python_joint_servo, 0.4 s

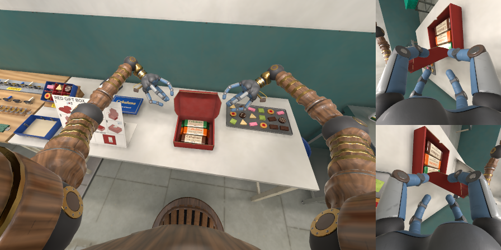R joints 45 69 -85 64 125 -91 -45, 716 -191 1064, -35 76 -55, 57 64 52, 70, tips 0 -45 179, 45 0 179, 0 44 179, -45 0 179. L joints 36 62 -65 53 109 -106 -47, 728 195 1057, -42 -74 -53, -53 67 -51, 70, tips 0 45 179, 45 0 179, 0 -44 179, -45 0 179. Torso joints 450. Base. Head 5 55. Camera 112 6 1683, 57 5 -82, 9 -100 0
right.servo_j([0.779, 1.209, -1.485, 1.124, 2.189, -1.594, -0.789])
right.gripper.move(0.070)
right.move_thumb(0.000, -0.045, 0.179)
right.move_index(0.045, 0.000, 0.179)
right.move_middle(0.000, 0.044, 0.179)
right.move_ring(-0.045, 0.000, 0.179)
left.servo_j([0.629, 1.075, -1.131, 0.932, 1.909, -1.857, -0.822])
left.gripper.move(0.070)
left.move_thumb(0.000, 0.045, 0.179)
left.move_index(0.045, 0.000, 0.179)
left.move_middle(0.000, -0.044, 0.179)
left.move_ring(-0.045, 0.000, 0.179)
torso.move(0.450)
base.move(0.000, 0.000, 0.000)
head.move(0.086, 0.961)

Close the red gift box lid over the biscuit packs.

right.servo_j([0.729, 1.203, -1.478, 1.033, 2.208, -1.651, -0.826])
right.move_thumb(0.000, -0.044, 0.179)
right.move_index(0.044, 0.000, 0.179)
right.move_middle(0.000, 0.045, 0.179)
left.servo_j([0.621, 1.069, -1.128, 0.937, 1.913, -1.858, -0.800])
head.move(0.085, 0.961)
